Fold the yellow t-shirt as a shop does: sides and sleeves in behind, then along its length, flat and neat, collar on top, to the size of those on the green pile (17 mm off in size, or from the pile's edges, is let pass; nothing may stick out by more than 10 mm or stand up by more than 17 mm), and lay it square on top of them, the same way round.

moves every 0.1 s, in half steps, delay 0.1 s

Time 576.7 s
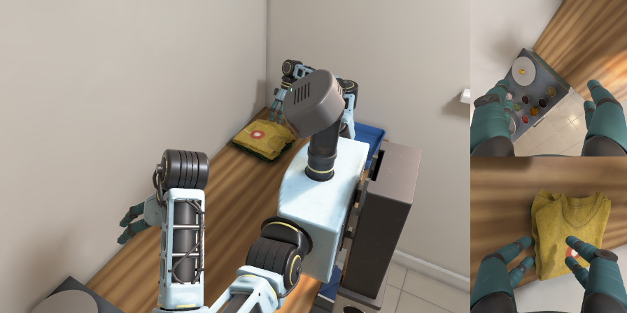C540 R537722580476593472447463424050t518467631i519533631m481534631r481467631e587666529 L454648366461591516592537517112t519566631i519434631m481434631r481567631e479649300

R495508503t500510498i500485497m500486497r500515497
R496508501498500502500t500497500i500504500m500503500r500496500
R496508501498500502500
R498508502498500502500m500507501
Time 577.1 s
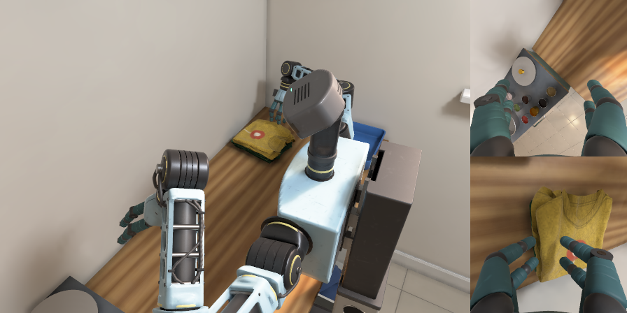C540 R536724581475592470447461425034t518474630i519524630m481524630r481476630e584667529 L454648366461591516592537517112t519566631i519434631m481434631r481567631e479649300

R496508501496500501500m500504501r500496501
R496506501
R498504502498500502500
R498504500
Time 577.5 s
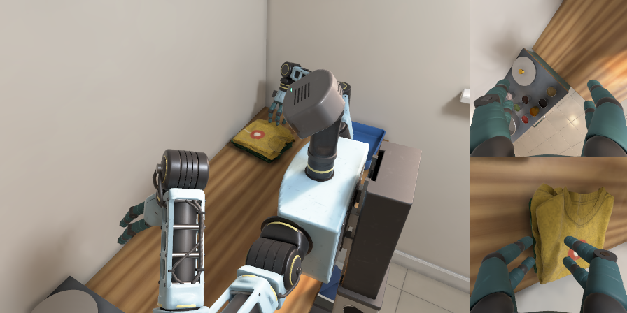C540 R535725581475591468447459426046t518469631i519531631m481531631r481469631e581668530 L454648366461591516592537517112t519566631i519434631m481434631r481567631e479649300

R498502500500500502500
R500502500
R500502500
R500504498
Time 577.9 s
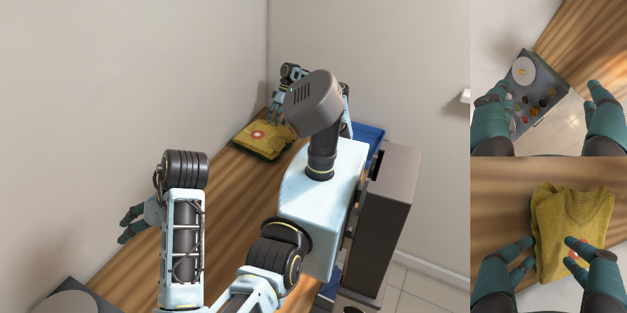C540 R535726582474591467448458426046t518469631i519531631m481531631r481469631e580669530 L454648366461591516592537517112t519566631i519434631m481434631r481567631e479649300

R500506498
R502506498
R502506498i500499500m500499500r500501500
R500506498t500506499i500491499m500490498r500510498
